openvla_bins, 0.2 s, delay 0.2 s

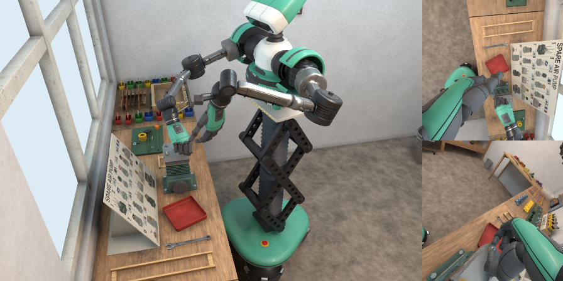R -108 55 1473, 4 83 56, 52 46 -72, 3, tips 17 33 107, 18 59 108, 7 44 74, -10 40 66, -21 39 59. L -54 -62 1178, -62 0 78, -27 -94 -22, 10, tips 69 -88 87, 29 -109 120, 5 -116 127, -18 -110 121, -41 -93 104. Base. Camera 1057, -4 -83 -56

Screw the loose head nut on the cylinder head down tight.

128 128 128 130 169 156 0 130 139 122 131 119 122 128 128 125 128 128 126 128 128 126 128 128 128 128 128 128 26 128 128 128 128 128 128 128 128 128 128 128 128 128 128 128 128 128 128
